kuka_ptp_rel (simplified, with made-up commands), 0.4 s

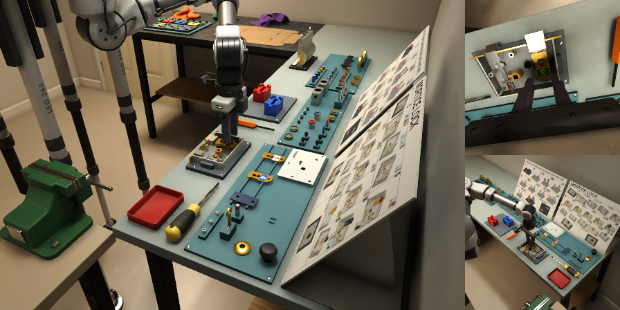R joints -63 103 101 129 86 73 117, 614 4 50, 0 0 -100, 2 100 0, 31. Torso joints 624. Camera 967 -724 529, -36 75 -56, 91 42 -2

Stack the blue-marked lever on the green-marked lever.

PTP_REL {A1 10.32, A2 -1.32, A3 0.06, A4 -10.88, A5 -1.82, A6 1.62, A7 0.61}
